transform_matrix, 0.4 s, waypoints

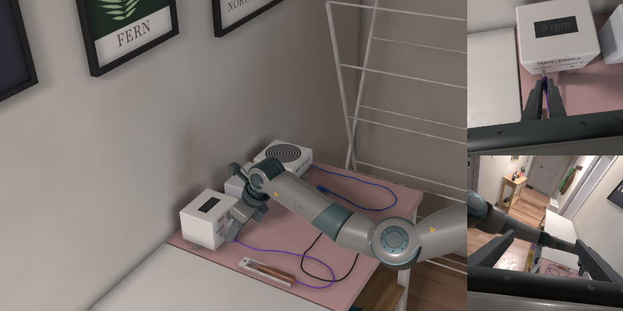R 351 125 1300, -8 95 -29, 93 18 31, 128. L 820 570 847, 45 8 -89, 19 -98 0, 11. Camera -133 1447 1890, 62 -59 -52, -71 -70 -6
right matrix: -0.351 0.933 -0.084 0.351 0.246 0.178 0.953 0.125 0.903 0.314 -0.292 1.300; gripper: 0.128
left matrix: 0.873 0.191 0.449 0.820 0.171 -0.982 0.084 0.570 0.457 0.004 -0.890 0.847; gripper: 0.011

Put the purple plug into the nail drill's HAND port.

right matrix: -0.351 0.932 -0.084 0.351 0.246 0.178 0.953 0.126 0.903 0.314 -0.292 1.300
left matrix: 0.868 0.184 0.461 0.846 0.164 -0.983 0.083 0.575 0.469 0.004 -0.883 0.849; gripper: 0.000
